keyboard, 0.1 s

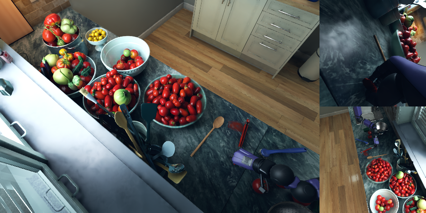R 368 906 221, 15 93 34, -90 -1 43, 9, tips 15 36 120, 23 64 122, 6 57 121, -8 28 65, -17 30 57. Base. Camera 929, -1 86 50, 100 1 0

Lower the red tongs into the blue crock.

> r7 x9 thumb 0 1 0 middle 0 -1 1
